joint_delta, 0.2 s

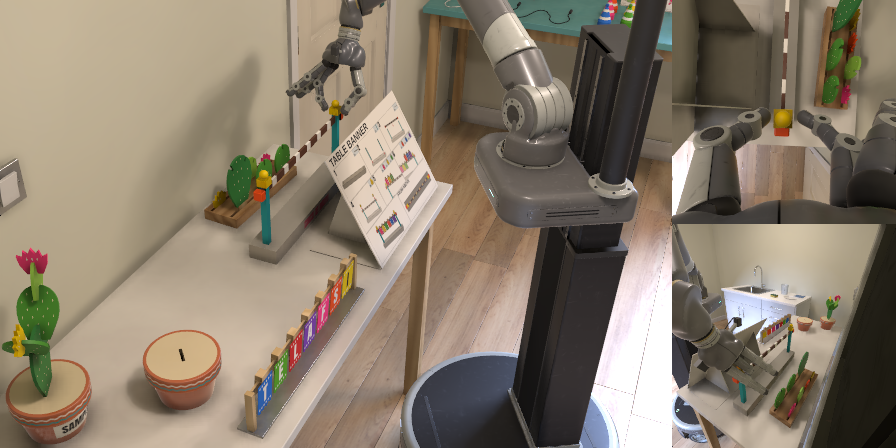R joints 69 48 12 76 -8 84 -62, 437 -473 1026, 24 40 -88, 86 -50 0, 35, tips 0 -30 176, 30 122 159, 0 28 178, -30 122 160. Torso joints 840. Base. Camera 663 1531 2001, -9 -82 -56, -99 11 1

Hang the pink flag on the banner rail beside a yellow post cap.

R500497500499499504500501t500500500i500503498m500500500r500503497 B500500500
